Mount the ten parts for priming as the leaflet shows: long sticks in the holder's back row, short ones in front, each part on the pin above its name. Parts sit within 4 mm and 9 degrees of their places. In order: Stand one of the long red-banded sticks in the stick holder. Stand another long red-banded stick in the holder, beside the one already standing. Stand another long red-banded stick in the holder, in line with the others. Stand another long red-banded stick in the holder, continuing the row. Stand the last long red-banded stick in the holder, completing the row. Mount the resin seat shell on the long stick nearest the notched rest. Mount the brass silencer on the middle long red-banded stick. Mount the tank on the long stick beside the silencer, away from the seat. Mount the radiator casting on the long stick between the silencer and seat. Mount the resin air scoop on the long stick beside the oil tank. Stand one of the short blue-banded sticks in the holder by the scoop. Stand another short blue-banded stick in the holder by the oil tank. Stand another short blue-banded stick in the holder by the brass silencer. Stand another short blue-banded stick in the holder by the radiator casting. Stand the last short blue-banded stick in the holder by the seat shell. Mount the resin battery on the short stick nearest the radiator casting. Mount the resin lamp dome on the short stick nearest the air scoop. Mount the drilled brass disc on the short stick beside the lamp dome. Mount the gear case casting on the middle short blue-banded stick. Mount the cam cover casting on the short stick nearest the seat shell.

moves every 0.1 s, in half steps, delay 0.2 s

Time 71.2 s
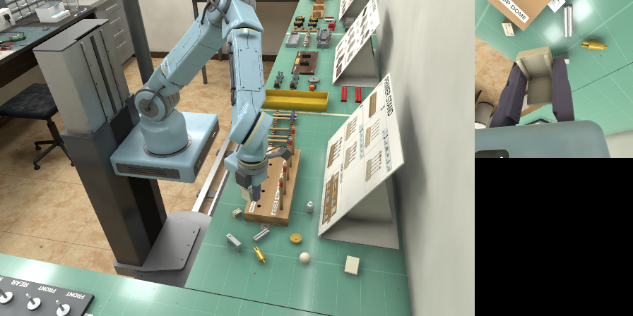C537 R502653414500600500575500433029e491561480

R554468606502466501500
R554470606500468500500
R556472607500470500500e475478571
R556478607500474500500
R558482611500476500500
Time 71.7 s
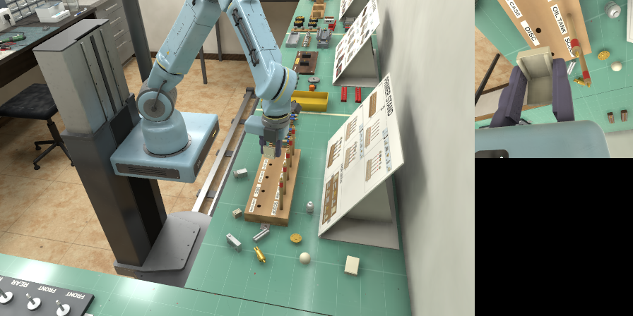C537 R517644444500600499592499460029e484550502

R556486610502480501500
R555494604503488500500
R548504594501496498500
R531512562
R518518533
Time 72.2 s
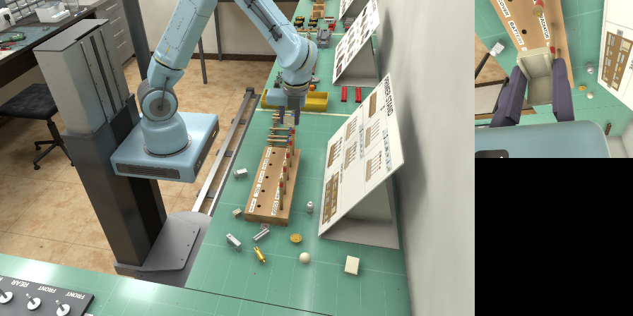C537 R532640473500600500597500477029e479548519

R507514510
hold
hold
hold
R497502500
R496504502
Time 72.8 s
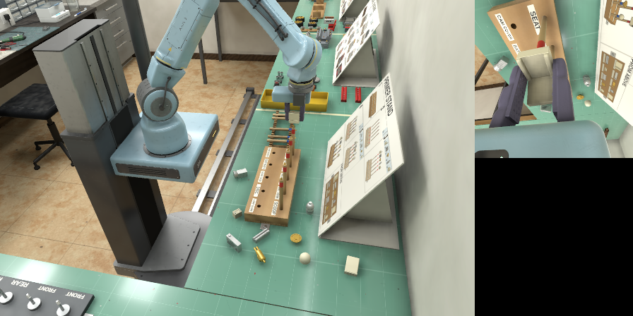C537 R536643480501600500597499477029e481550523

R497508500
R500510500
R500510500
R500510500
R498512499
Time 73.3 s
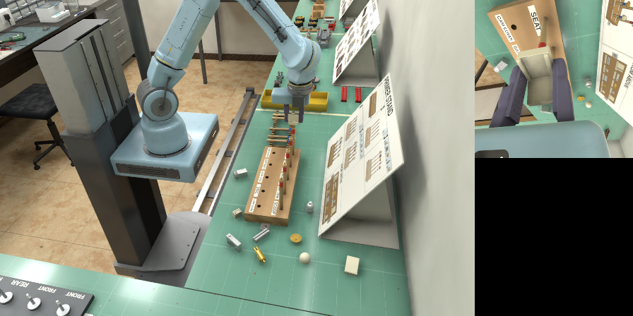C537 R535644480501600500597499477029e481550523

R500512500
R500510500
R500510500
hold
hold
